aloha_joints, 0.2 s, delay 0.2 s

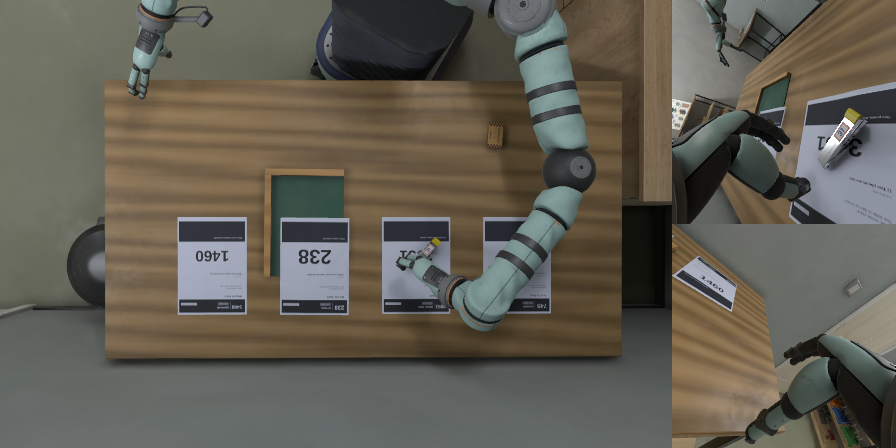R joints 76 102 -53 126 76 -63 80, 551 -322 120, 26 0 -97, 97 0 26, 81, tips 13 -10 103, 18 89 104, 3 90 105. L joints 88 69 -59 59 157 -101 -60, 630 326 78, 20 -3 -98, 13 99 0, 46, tips 12 -10 104, 18 -69 105, 4 -68 105. Torso joints 139. Base. Camera 631 109 1313, 0 2 -100, -50 87 2
[1.528, 1.209, -1.035, 1.037, 2.738, -1.768, -1.051, 0.57, 0.012, -0.010, 0.104, 0.018, -0.069, 0.105, 0.004, -0.068, 0.105, 1.321, 1.777, -0.932, 2.203, 1.327, -1.097, 1.397, 1.00, 0.013, -0.010, 0.103, 0.018, 0.089, 0.104, 0.003, 0.090, 0.105, 0.139, 0.000, 0.000, 0.000]

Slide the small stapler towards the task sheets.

[1.506, 1.104, -0.983, 0.914, 2.790, -2.032, -0.883, 0.58, 0.012, -0.010, 0.104, 0.018, -0.069, 0.105, 0.004, -0.068, 0.105, 1.323, 1.779, -0.931, 2.204, 1.331, -1.099, 1.396, 1.00, 0.013, -0.010, 0.103, 0.018, 0.089, 0.104, 0.003, 0.090, 0.105, 0.138, 0.000, 0.000, 0.000]
